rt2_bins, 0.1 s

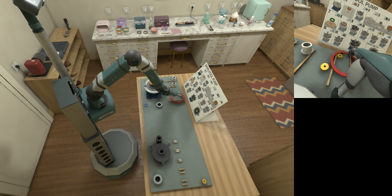R 642 -143 916, 23 26 -94, 75 -66 0, 96, tips 15 -36 107, 21 130 107, 4 129 108. Base. Camera 6 -718 1921, 34 53 -78, 84 -54 0

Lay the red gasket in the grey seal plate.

0 130 125 129 123 131 134 0 128 130 129 128 128 128 128 128 128 128 128 128
